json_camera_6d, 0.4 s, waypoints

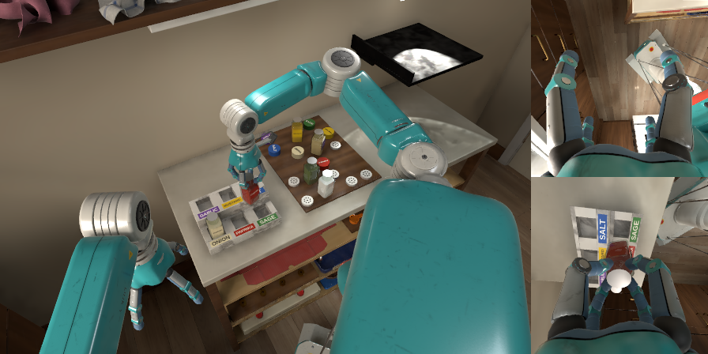R -48 5 927, 6 65 75, -22 75 -63, 27, tips 0 -20 122, 20 0 122, 0 20 122, -21 0 122. L -186 194 603, 5 66 75, 36 -71 60, 126, tips 0 73 123, 73 0 123, 0 -73 123, -73 0 123. Base. Camera 1659, -5 -66 -75
{"right": {"position": [-0.048, 0.005, 0.927], "rotation": [0.975, 0.126, -0.185, -0.216, 0.747, -0.629], "gripper": 0.027, "thumb": [0.000, -0.020, 0.122], "index": [0.020, 0.000, 0.122], "middle": [0.000, 0.020, 0.122], "ring": [-0.021, 0.000, 0.122]}, "left": {"position": [-0.186, 0.194, 0.603], "rotation": [-0.930, -0.241, 0.277, 0.364, -0.710, 0.603], "gripper": 0.126, "thumb": [0.000, 0.073, 0.123], "index": [0.073, 0.000, 0.123], "middle": [0.000, -0.073, 0.123], "ring": [-0.073, 0.000, 0.123]}, "base": [0.000, 0.000, 0.000]}

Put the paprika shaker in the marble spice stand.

{"right": {"position": [-0.085, 0.058, 0.949], "rotation": [0.885, 0.319, -0.340, -0.463, 0.682, -0.565], "gripper": 0.013, "thumb": [0.000, 0.002, 0.109], "index": [-0.011, 0.002, 0.102], "middle": [0.001, -0.011, 0.102], "ring": [0.011, 0.002, 0.101]}, "left": {"position": [-0.185, 0.194, 0.603], "rotation": [-0.930, -0.242, 0.277, 0.364, -0.709, 0.604], "gripper": 0.126, "thumb": [0.000, 0.073, 0.123], "index": [0.073, 0.000, 0.123], "middle": [0.000, -0.073, 0.123], "ring": [-0.073, 0.000, 0.123]}, "base": [0.000, 0.000, 0.000]}
